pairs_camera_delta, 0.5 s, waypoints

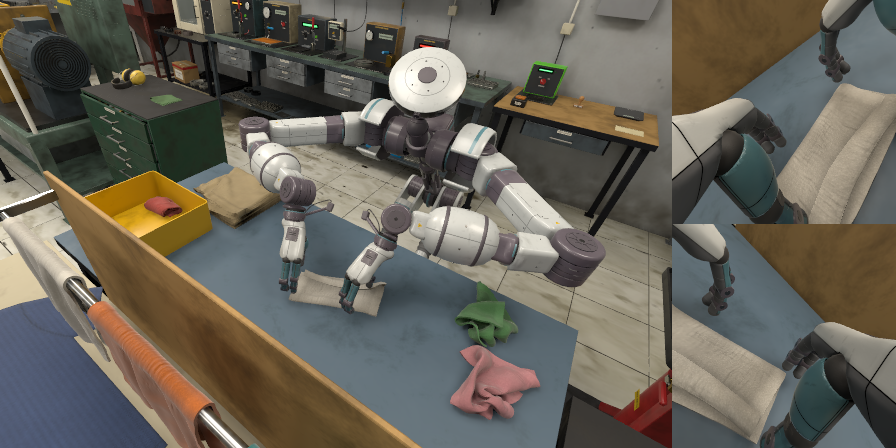R -122 152 1064, -5 79 62, -18 60 -78, 89, tips 21 3 154, 29 114 155, 6 111 154. L 65 204 1019, -4 78 62, 63 -46 63, 90, tips 21 -2 153, 30 -112 155, 6 -113 154. Base. Camera 825, 5 -79 -61

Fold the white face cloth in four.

R: position x=+12 y=+3 z=-6 rotation rx=+1.4 ry=-2.8 rz=-2.6 grip=-16 thumb thumb_x=+0 thumb_y=+8 thumb_z=+0 index index_x=+0 index_y=-8 index_z=+0 middle middle_x=+0 middle_y=-10 middle_z=+0 | L: position x=+7 y=-4 z=+2 rotation rx=+1.0 ry=-2.6 rz=-2.8 grip=-17 thumb thumb_x=+0 thumb_y=-9 thumb_z=+0 index index_x=+0 index_y=+10 index_z=+0 middle middle_x=+0 middle_y=+10 middle_z=+0 | base forward=+0 left=+0 turn_left=+0.0
